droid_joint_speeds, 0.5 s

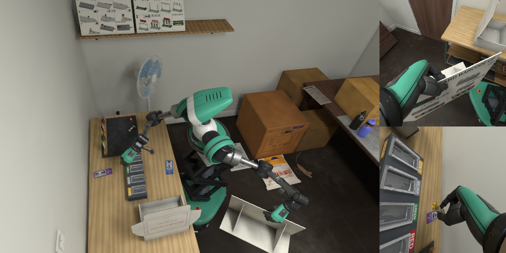R joints 62 32 -53 108 27 -80 4, 584 -86 144, 37 -36 -86, 73 68 3, 3, tips 13 32 124, 16 57 126, 6 45 64, -10 43 57, -22 41 52. L joints -60 33 111 82 102 -114 -15, -16 625 228, 4 -56 -83, -83 -47 28, 0, tips 15 -39 124, 20 -52 126, 5 -52 125, -13 -49 121, -27 -48 109. Torso joints 226. Base. Camera 752 961 1553, -37 -60 -71, -89 46 7

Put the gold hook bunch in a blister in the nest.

[0.13, -0.42, -0.25, -0.28, 0.32, 0.32, -0.52, 1.00, 0.000, 0.000, 0.000, 0.000, 0.000, 0.000, 0.000, 0.000, 0.000, 0.000, 0.000, 0.000, 0.000, 0.000, 0.000, 0.00, 0.00, 0.00, 0.00, 0.00, 0.00, 0.00, 1.00, 0.000, 0.000, 0.000, 0.000, 0.000, 0.000, 0.000, 0.000, 0.000, 0.000, 0.000, 0.000, 0.000, 0.000, 0.000, -0.001, 0.000, 0.000, 0.000]
